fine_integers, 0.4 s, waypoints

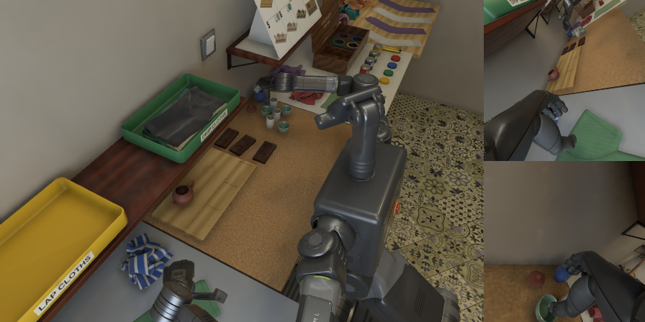R 590 -507 97, 21 -16 -96, 75 -61 26, 70, tips 15 6 125, 21 91 126, 4 90 125, -12 91 122, -27 91 108. L 349 392 125, 6 -8 -99, -56 82 -10, 46, tips 15 -16 124, 21 -77 125, 4 -78 125, -13 -78 122, -28 -80 109. Base. Camera 13 690 1047, 35 -60 -72, -87 -49 0
58966,-50671,9713,26139,12473,1699,6977,1520,587,12479,2134,9081,12569,414,9049,12529,-1210,9140,12159,-2716,9122,10847,34860,39232,12462,-9143,29654,-1505,4602,1516,-1640,12430,2112,-7732,12527,406,-7752,12526,-1280,-7795,12159,-2761,-8023,10932,0,0,0

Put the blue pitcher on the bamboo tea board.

63622,-58717,9029,26824,10908,1480,7124,1511,321,12432,2103,8954,12515,414,8949,12529,-1210,9027,12159,-2806,9193,10856,34901,39223,12443,-9141,29655,-1513,4634,1543,-1682,12431,2106,-7702,12527,411,-7708,12521,-1277,-7751,12162,-2754,-8019,10929,-8,10,-1
